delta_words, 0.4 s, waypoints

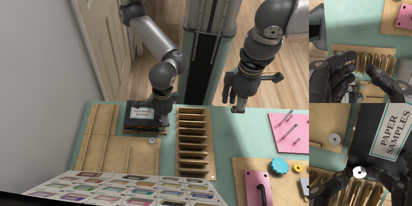R 13 719 436, 0 100 0, -29 0 96, 20, tips 0 -21 144, 23 78 145, 0 16 146, -23 78 145. L 231 567 392, 0 100 -1, -6 -1 -100, 15, tips 0 17 145, 23 -16 147, 0 -15 147, -23 -16 147. Base. Camera 783, -1 82 58, 100 2 0

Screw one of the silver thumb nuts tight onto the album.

R near 2 ccw 7 open 2t500498500i500500500m500501500r500501500 L right 0 close 1t500500500i500499499m500500500r500500500 B500500500
